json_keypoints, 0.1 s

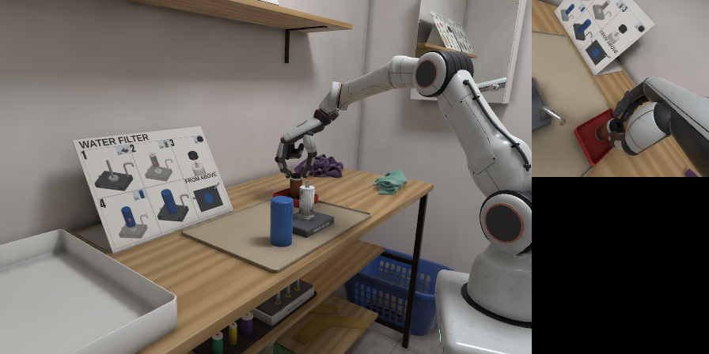R 630 -420 932, -1 0 -100, 98 19 -1, 34, tips 22 38 176, 34 93 178, 9 93 178, -14 57 94, -30 55 85. Base. Camera 282 806 1240, 34 -91 -25, -93 -35 2
{"arm": {"points": [631.4, -420.2, 1052.5, 604.0, -425.6, 932.7, 656.7, -415.4, 932.2], "thumb": [21.6, 37.8, 176.5], "index": [33.7, 92.9, 178.1], "middle": [8.7, 92.8, 177.7], "ring": [-13.8, 57.1, 94.0], "little": [-30.4, 55.4, 84.5]}, "base": [0.0, 0.0, 0.000]}

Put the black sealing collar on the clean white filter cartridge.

{"arm": {"points": [631.4, -420.2, 1052.5, 608.0, -424.9, 932.7, 652.7, -416.2, 932.3], "thumb": [21.6, 41.9, 176.5], "index": [33.7, 87.9, 178.1], "middle": [8.7, 87.8, 177.8], "ring": [-14.7, 56.7, 93.8], "little": [-29.7, 55.3, 84.6]}, "base": [0.0, 0.1, 0.000]}
